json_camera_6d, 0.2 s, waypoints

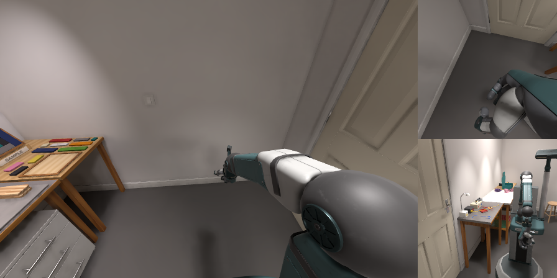R 49 190 708, -64 25 72, 71 55 44, 10, tips 18 30 106, 17 65 108, 6 44 74. Base. Camera 664, 0 -84 -54
{"arm": {"position": [0.049, 0.190, 0.708], "rotation": [0.289, -0.794, 0.534, 0.710, 0.552, 0.437], "gripper": 0.010, "thumb": [0.018, 0.030, 0.106], "index": [0.017, 0.065, 0.108], "middle": [0.006, 0.044, 0.074]}, "base": [0.000, 0.000, 0.000]}

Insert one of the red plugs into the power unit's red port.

{"arm": {"position": [0.049, 0.190, 0.708], "rotation": [0.289, -0.794, 0.535, 0.710, 0.552, 0.437], "gripper": 0.011, "thumb": [0.018, 0.029, 0.106], "index": [0.018, 0.065, 0.108], "middle": [0.006, 0.044, 0.074]}, "base": [0.000, 0.000, -0.138]}
